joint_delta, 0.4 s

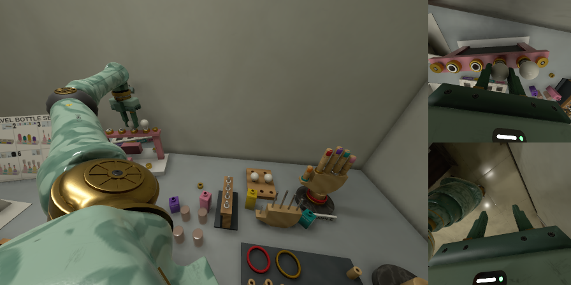R joints 61 89 -60 132 116 -102 44, 331 -377 144, -1 0 -100, 51 -86 0, 54. L joints 71 106 -66 43 136 -116 24, 137 812 239, -1 -2 -100, 72 -69 1, 34. Torso joints 310. Base. Head 58 34. Camera 124 76 564, 44 70 -56, 85 -53 0

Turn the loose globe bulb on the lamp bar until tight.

R499500500499499501499500 L528501497506488489339490 B500500500 E499500
